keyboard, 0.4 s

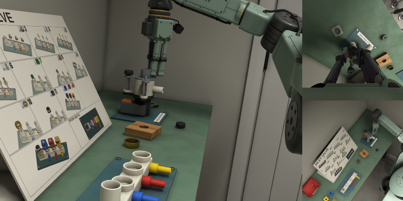R 21 122 998, 0 100 0, 49 0 -87, 24. Base. Camera 261, 2 21 98, 99 -10 0

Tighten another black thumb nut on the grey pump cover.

> q4 x4
